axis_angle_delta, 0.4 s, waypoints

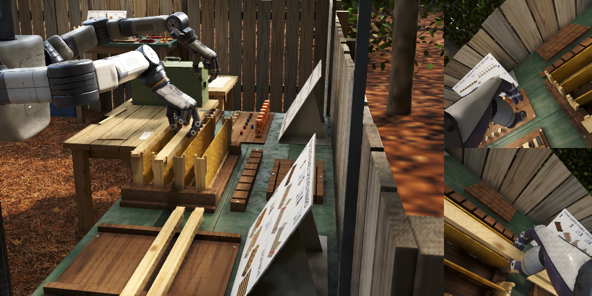R 565 -54 187, 0 0 -100, 99 -10 0, 22, tips 15 28 124, 23 65 125, 6 65 125, -10 42 56, -22 42 51. L 574 454 244, 0 1 -100, -99 10 0, 21, tips 15 -29 125, 24 -65 125, 7 -65 125, -10 -40 65, -21 -39 60. Base. Camera 779 -1493 603, -7 95 -30, 100 7 0

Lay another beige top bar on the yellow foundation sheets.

right position: -3.4 14.5 -0.8; rotation: -0.94 0.01 0.35 1.3; gripper: 0.7; thumb: 0.1 2.0 -0.7; index: -0.1 -1.1 -0.3; middle: -0.1 -1.1 -0.5; ring: 0.0 0.0 0.0; little: 0.0 0.0 0.0
left position: 0.0 0.0 0.0; rotation: -0.82 -0.55 -0.13 0.1; gripper: 2.1; thumb: 0.0 0.0 0.0; index: 0.0 0.0 0.0; ring: 0.0 0.0 -0.1; little: 0.1 0.0 -0.1
base: 0.0 0.0 0.0
